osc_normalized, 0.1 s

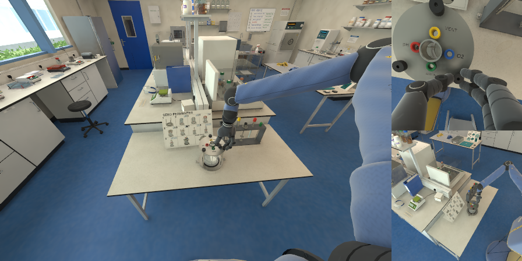R 702 -266 1005, 0 0 -100, 12 -99 0, 12, tips 0 -17 176, 15 17 177, -15 16 177. Base. Camera 141 -17 1642, 76 -9 -65, -12 -99 0

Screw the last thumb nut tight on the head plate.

[0.004, 0.002, 0.000, 0.000, 0.001, -0.300, 1.00, 0.000, 0.000, 0.000, 0.000, 0.000, 0.000, 0.000, 0.000, 0.000, 0.000, 0.000, 0.000]
